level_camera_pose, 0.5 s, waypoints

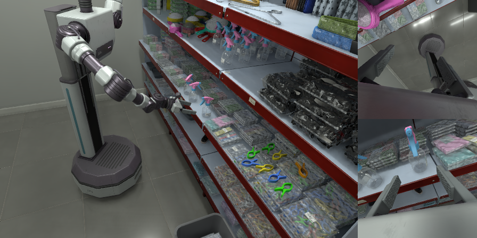R 110 765 1161, 90 34 26, 27 1 -96, 86. L -96 321 1618, 0 100 0, -28 0 -96, 104. Camera 1592, 2 59 81, 100 -4 0
R527691540590534526527501404086 L476580655500600500472500404104

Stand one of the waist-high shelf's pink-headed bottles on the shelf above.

R553698547592531525526500404086
